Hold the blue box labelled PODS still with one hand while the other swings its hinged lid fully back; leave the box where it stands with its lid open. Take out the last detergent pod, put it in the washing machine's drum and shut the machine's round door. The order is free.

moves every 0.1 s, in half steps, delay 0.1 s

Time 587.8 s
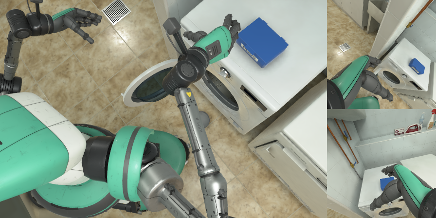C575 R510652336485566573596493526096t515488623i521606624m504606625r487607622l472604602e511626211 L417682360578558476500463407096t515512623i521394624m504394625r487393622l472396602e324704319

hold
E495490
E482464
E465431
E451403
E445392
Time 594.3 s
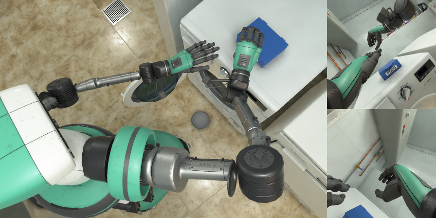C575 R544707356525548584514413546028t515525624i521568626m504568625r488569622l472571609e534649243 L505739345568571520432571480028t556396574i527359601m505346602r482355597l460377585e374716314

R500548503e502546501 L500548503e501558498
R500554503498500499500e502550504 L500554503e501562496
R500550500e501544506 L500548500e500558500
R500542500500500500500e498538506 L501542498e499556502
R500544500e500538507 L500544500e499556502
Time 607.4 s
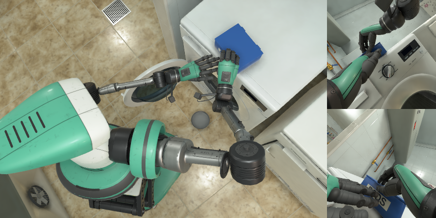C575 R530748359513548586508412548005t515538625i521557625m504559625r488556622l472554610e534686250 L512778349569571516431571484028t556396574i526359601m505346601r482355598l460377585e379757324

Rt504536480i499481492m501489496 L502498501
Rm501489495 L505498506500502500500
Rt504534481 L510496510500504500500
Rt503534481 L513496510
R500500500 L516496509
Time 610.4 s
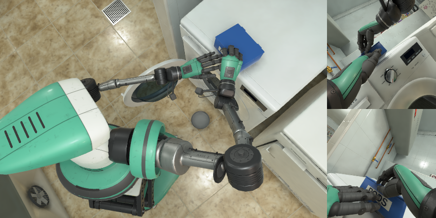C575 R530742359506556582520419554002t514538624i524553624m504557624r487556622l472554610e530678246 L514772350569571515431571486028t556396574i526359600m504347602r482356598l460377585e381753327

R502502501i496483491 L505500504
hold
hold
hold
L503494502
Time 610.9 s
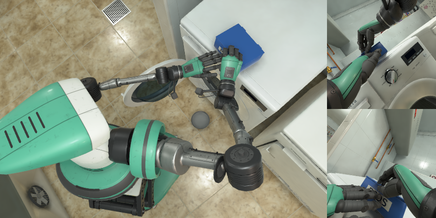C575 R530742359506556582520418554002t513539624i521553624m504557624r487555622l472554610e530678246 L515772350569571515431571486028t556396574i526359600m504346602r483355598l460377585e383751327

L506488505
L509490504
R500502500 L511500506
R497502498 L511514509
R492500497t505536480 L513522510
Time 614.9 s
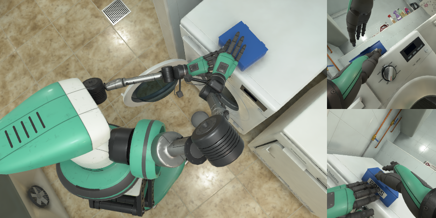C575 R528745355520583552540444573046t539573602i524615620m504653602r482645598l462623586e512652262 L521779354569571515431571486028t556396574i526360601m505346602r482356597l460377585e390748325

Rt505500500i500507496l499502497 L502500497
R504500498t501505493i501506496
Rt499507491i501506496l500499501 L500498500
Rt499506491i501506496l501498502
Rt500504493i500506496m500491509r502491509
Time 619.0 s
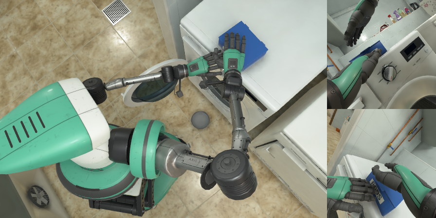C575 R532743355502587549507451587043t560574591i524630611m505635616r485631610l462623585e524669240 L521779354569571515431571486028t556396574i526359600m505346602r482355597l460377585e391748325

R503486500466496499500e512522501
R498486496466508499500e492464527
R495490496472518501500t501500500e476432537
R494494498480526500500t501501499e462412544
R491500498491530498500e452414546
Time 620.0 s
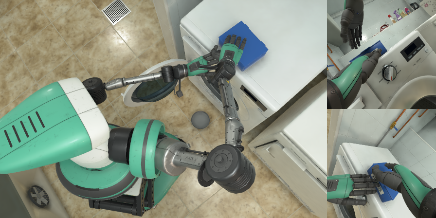C575 R530742354508598520532478592043t561575590i524630611m504635616r485631610l462623585e521664245 L521778354569571515431571485028t556396574i526359600m505346602r482355597l460377585e390748325

R488512503512534491500
R488514503513534490500
R489516501514532488500
R490518503514532488500
R490518503514530488500
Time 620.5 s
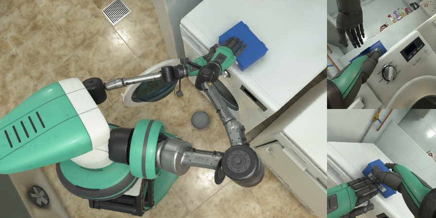C575 R528746354522594527556466575044t561574592i524630611m504635616r485631610l462623585e531678248 L521779354569571515431571485029t556396574i526359600m505346602r482355597l460377585e390748325

R490516503513526490500t500500499
R493514502510520490500t500501499
R496510499506516492500
R498506499t500501498
R498502499501504498500t499500499
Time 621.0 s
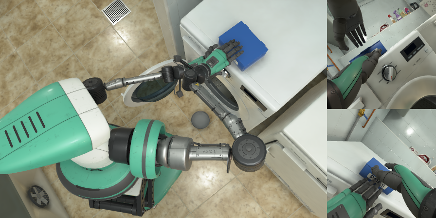C575 R526749355536589530568454557043t561575592i524630611m505635616r485631610l462623585e538698256 L521779354569571515431571485029t556396574i526359600m505346602r482355597l460377585e391748325

Rt500499501
Rt500499502
Rt500499502
R508504496501496498500 L496502495500498500500
R516512489503492492500 L492506491500492500500
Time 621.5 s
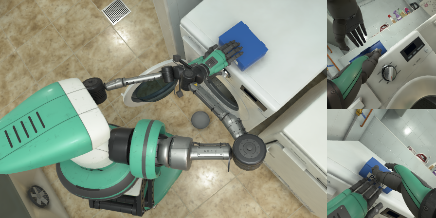C575 R526750355537588530568453556044t561574592i524630611m505635616r485631610l462623585e538700257 L521779354569571515431571486029t556396574i527359600m505346602r482355597l460377585e391748325

R527518481505488486500 L490504493
R536528472509484482500t500501499 L494502498500496500500i500500499
R543532473510482480500t501501499
R542536474509484482500 Li500500499
R534532486508488486500t500501498 Li500496495
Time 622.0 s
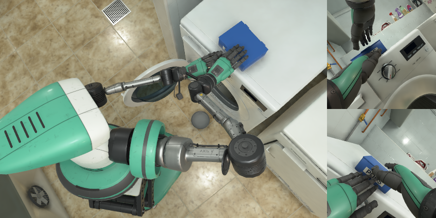C575 R534755351544581539555441560043t561574592i524630611m505635616r485631610l462623585e534685254 L519780353568571517431570483028t556396574i526361602m505346602r482355597l460377585e389753322

R524528498507494490500t500500499
R517520508505498494500 L498498499
R514508511t500499501
R516500512t500499502 Lm500499499
R516498512
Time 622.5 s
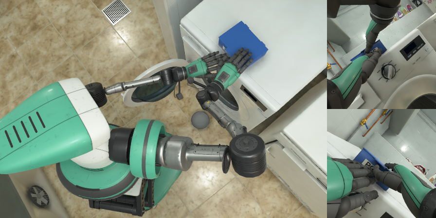C575 R541761350548575546546434559043t561575591i524630611m505635616r485631610l462623585e535687254 L519780353568571517431570483028t556396574i526360601m504347603r482355597l460377585e389753322

R513500510
hold
hold
hold
R500496497495500506500t501500499 L501494506
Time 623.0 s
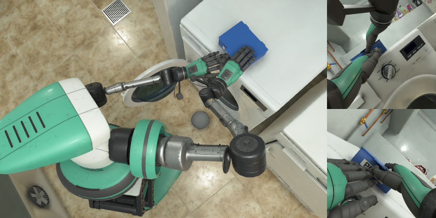C575 R543761352548575546546434559043t561575592i524630611m505635616r485631610l462623585e535688254 L519780353568571517431570482028t556396574i526360601m504347603r482355597l460377585e389753322

R498494496490500513500t501500499 L503490510
R497494498488500516500 L503490510
R495496496489500514500 L504494505m500499497
R497496498493500510500t500499501i501502498m499498501 L505498504
R497496498495500506500t502498498i501504496m499496503 L506500505
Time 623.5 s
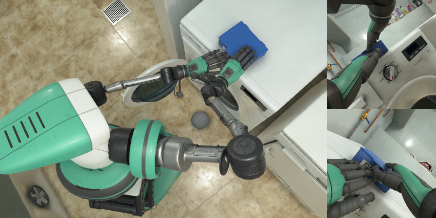C575 R542760351540582541552443564044t562575591i524631610m504637615r485631610l462623585e533682253 L520778355568571517431571483028t556396574i526360601m504347602r482355597l460377585e390751323

R492492497495500506500t504495500i502505495m499494505e490478500 L505502504m501501500
R489488494493500510500t506492500m499492506 L505504504m500500499
R489484491491500511500t504492501i501505495m500489507 L503506502m500501501
R489486491493500510500t498502498i500501499m502489506 L502508501m499500501
R492492494495500506500t494506499i499500501m503492504
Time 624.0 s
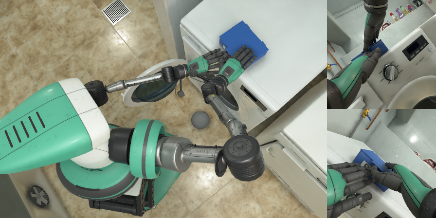C575 R540758350534587536556450566051t567567591i525633608m503634618r485631610l462623585e530676252 L521779355569570517432571483028t556396574i526359601m505346600r482355597l460377585e391750323

Rt493508499i499499501m503496501 L502504501m499502502
Ri499498501m503500498 Lm499503504
Rm502503496
Rm501505496
R500502500504502495500m499507496 L494500498499502502500m499501502
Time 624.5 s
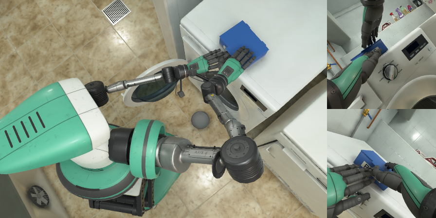C575 R539757349532588534557453567042t560575590i524630610m506633617r485631610l462623585e529674251 L521780356569570517432571483028t556396574i526359601m505347602r482355597l460377585e392750322

R500500500506502489500t501499502m498502500 L485500496500504500500
R497502500511502483500m498499502 L487500497500504500500m500499499
R496504502513502480500m499497503
R498514503513502480500
R502522504513502483500m500499501
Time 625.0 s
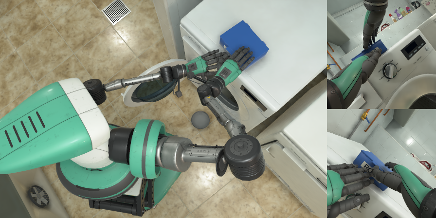C575 R539757350541582539553443563044t561574592i524630610m504636616r485631610l462623585e532679253 L519780355569571516431571484028t556396574i526359601m504347603r482355597l460377585e389750324

R505520506511500489500
R511514509505500494500
R516506509
R517502511500500500500
R519500512t499500499
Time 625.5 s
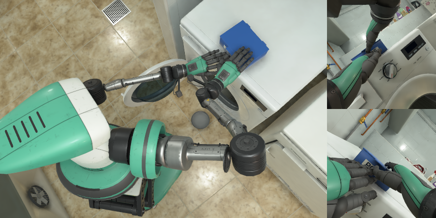C575 R541761352549575544548434558044t560574592i524630610m504635617r485631610l462623585e536689255 L519780355569571516431571484028t556396574i526359601m504348603r482355597l460377585e389750324

R516500512 Lm501498498
R511500509
Rt502499500 Lm502497497
Rt501499498
Lm502497497
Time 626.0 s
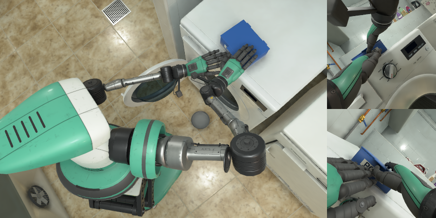C575 R545761354548575545548434558043t560575590i524630610m504635617r485631610l462623585e536689255 L519780355569571516431571484028t556396574i526359600m504347603r482355597l460377585e389750325

Rt502500500 Lm501498497
R497496498495500506500t501499502 L500496500
R497494498490500513500 L498494499m501499498
R497490498489500514500t499500502m500499500 L496494499m500498497
R495492496492500514500m499498500e488466499 L494492498m499499498
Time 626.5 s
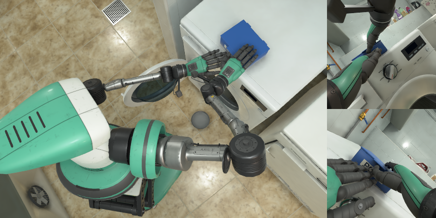C575 R544760354544580541552440561044t560574591i524630610m504636616r485631610l462623585e535687255 L519779355569571516431571484028t556396574i526359600m505348604r482355597l460377585e389750325

R494494495494500511500m499497501 L492490497m499498497
R490494493495500506500t501499498m499496502 L491492496
R489496491t505494501i500499502m500495504 L492494494m500497497
R486498492t508490502i500496504m500493505 L492496494
R488500493t507490500i500499501m500493505 L494498495m500497496
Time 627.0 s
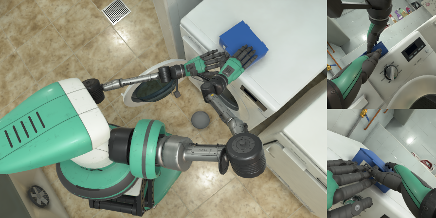C575 R542759352539584538555445563047t563571592i524630610m504635616r485631610l462623585e533681254 L517777354569571516431571484027t556396574i526359600m504348605r482355597l460377585e386751325

R490502493t504494500m501494505 Lm500498498
Rt497505497i501502498m501495504
R497504498t494508499i500502499m502497502 Lm501498497
R498504499t493508500m502497500 Lm501498497
Rt493508497m502500498 Lm501498496
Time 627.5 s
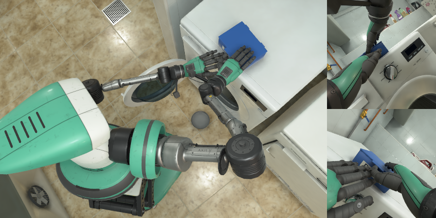C575 R540759351539584539555445563047t564570591i524631610m504635618r485631610l462623585e533680254 L517777353569571516431571484027t556396574i526359600m504349605r482355597l460377585e385752325

R501500498t493509494m502501498 L498500499m501496495
R496486495t496506495m501500498 L496504495500502500500m501496495
R490464493t499501498m499499501 L495510494500504500500m502498497
R486436495497500500500t503495500m498499501 L492514494500504500500m501500500
R487422497493498500500t501497500 L492514494500504500500m500501502
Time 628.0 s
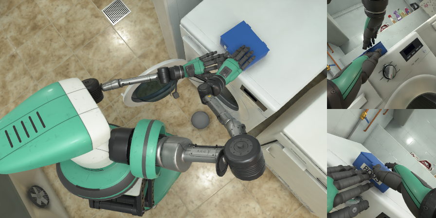C575 R539754350539584538555446563040t559578586i524631610m505635615r485631610l462623585e531677252 L516778352569571514431570485029t556396574i526359600m505346600r482355597l460377585e385751326

R492432504483490499500t500498503e453430482 L495508494m499501502
R493456510474484498500t499500504m500500501 L498504499
R493472515468480498500t500500504e464452505
R491480518467478497500t501499503e472466507
R492480517468478498500e474470511
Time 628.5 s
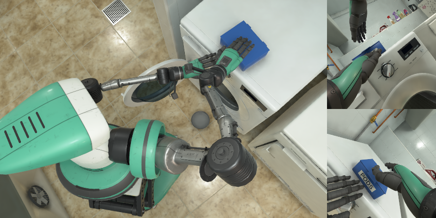C575 R536742352536590525546459579043t560575591i524631610m504635617r485631610l462623585e521662250 L516780352569571513430570486028t556396574i526359600m504347602r482355597l460377585e384751326

R491480516468478498500e474468518
R491480516468480498500t500500501e472468524
R492482514470480497500e474472528
R494490511481486498500
hold
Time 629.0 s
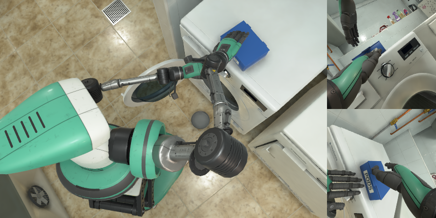C575 R534737355535593506529483594044t561574592i524631610m504635617r485631610l462623585e514654255 L516780352569571513430570486028t556396574i526359600m504347602r482355597l460377585e384752326

hold
Rt499500499
Rt500500499 Li500500499
Rt501500500
Rt508491506i499490507m500487507r502485509 Li500500499
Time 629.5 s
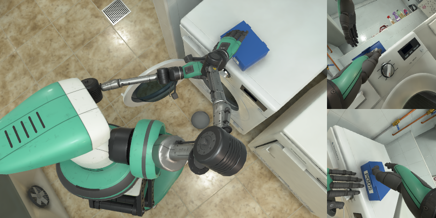C575 R534737355535593506528484595044t560574592i524631610m504635617r485631610l462623585e513653256 L516780352569571513430570486028t556396574i526360601m504347602r482355597l460377585e384751326

Rt518475510i498486509m500484508 Li501496495
Rt516478507i499485509m499484508r501485508
Rt514476505i500485508m499483506r498484506
Rt514467502i503484507m498483505r495483505
Rt514462499i503484505m499483503r496483504
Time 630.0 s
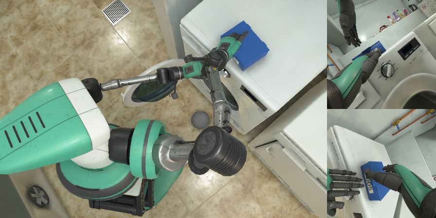C575 R534737355535593506528483595050t580547602i523611622m503612628r485609622l462623585e513653255 L516780352569571513430570486028t556396574i526360601m504347602r482355597l460377585e384751326

Rt509466497i501483504m499483502r499483503
Rt502470496i499483503m500483501r502483502
Rt496472497i498483502m501483500r502483501
Rt494479500i499483501m501483499r502484499
Rt492487502i499483499m501483497r502484498
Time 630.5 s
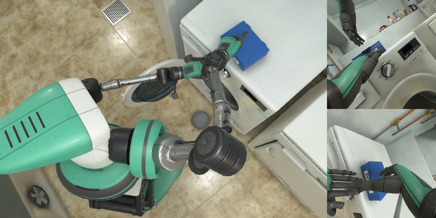C575 R534737355535593506528483595074t589495599i524584628m503585630r484581625l462623585e513653255 L516780352569571513430570486028t556396574i526360601m504347602r482355597l460377585e384751326

Rt491493505i499483498m501484496r502484497
Rt486495508i498484497m501484495r502484496
R499494502493496500500t483496510i498484496m501485494r502485495e494496508
R496488509481488498500t483498509i498485495m501486495r502485494e491492518
R492484517471482498500t483498508i499486495m500488495r502487494e501500526
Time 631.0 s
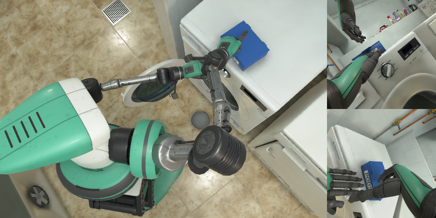C575 R534737355535593503526487596060t569483609i521557624m504559623r487556620l462623585e513653256 L516780352569571513430570486028t556396574i526360601m504347602r482355597l460377585e384751326

R490482520467480497500t483499506i499490496m500489496e516514525
R489484517467478497500t483499506e530528523
R491486516468476498500t481500505e536534522
R491488511471474498500t478500505e529532525
R493490510471472498500t480500503
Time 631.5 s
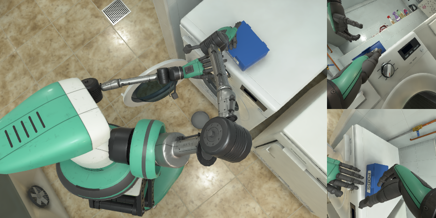C575 R531732359538591484507514599048t541482619i520545619m504546618r489546615l462623585e517657262 L516780352569571513430570486028t556396574i526359601m504347602r482355597l460377585e384751326

R492490507474470498500t480501502
R494492505476470499500t485501501
R496496502478468499500
R497498500480468500500
R498500499482466501500
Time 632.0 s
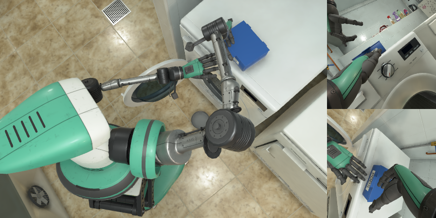C575 R530731360546586476481535592047t516483621i520545619m504546618r489546615l462623585e521662268 L516780352569571513430570486028t556396574i526359601m504347602r482355597l460377585e384752326

R498502496484464501500
R499504494484464501500
R499502494484466501500
R499502494483466502500
R498502496485464503500
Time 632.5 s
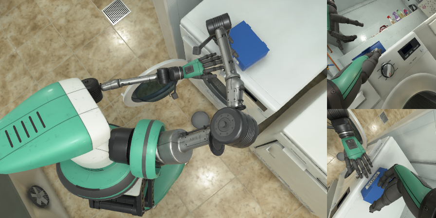C575 R530731359552583479455548575047t515484621i520545619m504546618r489546615l462623585e524666271 L516780352569571513430570486028t556396574i526359601m504347602r482355597l460377585e384752326

R498502496486464502500
R499504494484464501500e501504511
R499504494484464501500
R499504494486464502500
R499506494488464503500
